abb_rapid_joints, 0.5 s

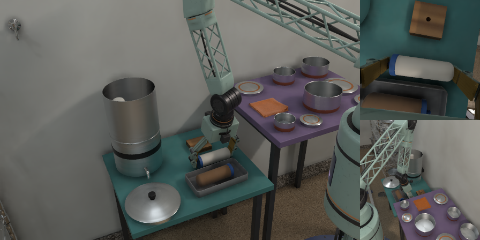R joints 3 64 134 14 -33 22, 609 -71 23, 24 -14 -96, -60 -80 -3, 163. Torso joints 152. Base. Camera 111 1046 983, 42 -74 -53, -88 -47 -6
MoveAbsJ [2.5,63.5,134.4,14.3,-32.9,21.9], vmax, fine, tool0;
g_MoveTo 163.0;
Set_torso [152.0];
Set_base [0.0,0.0,0.0];

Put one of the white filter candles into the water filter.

MoveAbsJ [-3.2,61.0,126.0,19.0,-22.5,14.3], vmax, fine, tool0;
g_MoveTo 153.2;
Set_base [-0.1,-0.1,0.0];
